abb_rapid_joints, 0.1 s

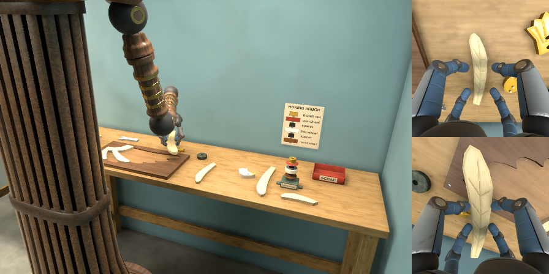R joints 25 14 -47 89 12 -97 -51, 606 -99 945, 1 4 -100, 26 97 4, 65, tips 0 -44 177, 45 1 178, 2 40 177, -42 -1 178. L joints -15 7 47 93 -5 -98 -78, 521 471 928, 0 0 -100, -70 71 0, 78, tips 0 49 179, 48 0 179, 0 -49 179, -48 0 179. Torso joints 658. Base. Camera -871 -900 1664, 86 34 -38, 37 -93 0
T_ROB_R: MoveAbsJ [24.7,14.1,-47.5,89.0,12.4,-96.8,-51.4], vmax, fine, tool0;
T_ROB_R: g_MoveTo 64.5;
T_ROB_R: Set_thumb [0.0,-44.4,177.4];
T_ROB_R: Set_index [45.0,0.9,178.3];
T_ROB_R: Set_middle [1.7,39.7,176.9];
T_ROB_R: Set_ring [-41.7,-1.1,178.1];
T_ROB_L: MoveAbsJ [-14.9,6.9,47.1,93.4,-5.0,-98.0,-77.9], vmax, fine, tool0;
T_ROB_L: g_MoveTo 77.7;
T_ROB_L: Set_thumb [0.0,48.7,179.0];
T_ROB_L: Set_index [48.4,0.0,178.9];
T_ROB_L: Set_middle [-0.2,-48.7,178.8];
T_ROB_L: Set_ring [-48.2,0.5,179.1];
Set_torso [658.2];
Set_base [0.0,0.0,0.0];

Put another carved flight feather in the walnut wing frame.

T_ROB_R: MoveAbsJ [26.2,12.6,-50.4,91.0,12.6,-97.3,-66.6], vmax, fine, tool0;
T_ROB_R: g_MoveTo 49.9;
T_ROB_R: Set_thumb [0.0,-40.5,176.1];
T_ROB_R: Set_index [37.5,-4.1,176.0];
T_ROB_R: Set_middle [-0.8,36.8,175.6];
T_ROB_R: Set_ring [-37.8,2.3,177.0];
T_ROB_L: MoveAbsJ [-14.9,6.9,47.0,93.3,-5.1,-97.9,-77.7], vmax, fine, tool0;
T_ROB_L: Set_thumb [0.0,49.1,179.0];
T_ROB_L: Set_index [48.3,0.0,178.8];
T_ROB_L: Set_middle [-0.4,-48.5,178.7];
T_ROB_L: Set_ring [-48.3,0.5,179.0];
Set_base [0.0,0.1,0.0];
